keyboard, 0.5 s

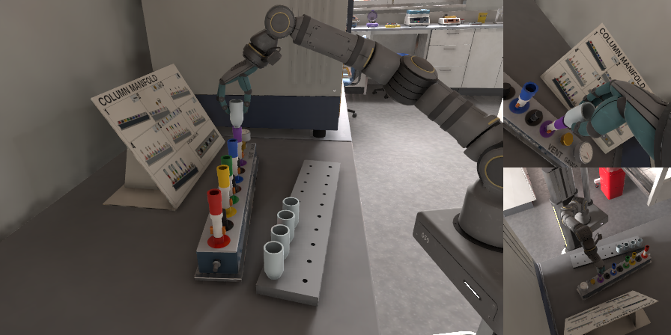R -48 228 782, 0 100 0, -100 0 8, 25, tips 12 17 105, 20 55 105, 5 54 106. Base. Camera 431, -2 44 90, 100 4 0

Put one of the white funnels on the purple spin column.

> f3 w1 x15
